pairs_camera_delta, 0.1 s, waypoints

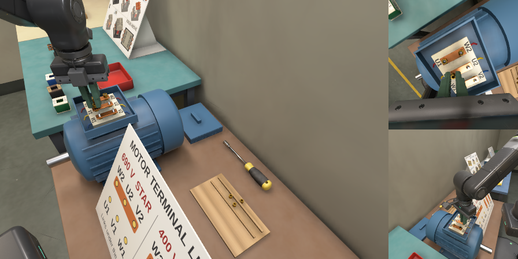R -260 -70 596, -1 72 70, 99 -9 11, 9. Base. Camera 629, 1 -71 -70

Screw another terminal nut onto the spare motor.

position x=+0 y=+0 z=+1 rotation rx=+0.0 ry=-0.1 rz=-0.2 grip=+7 | base forward=+1 left=+0 turn_left=+0.0
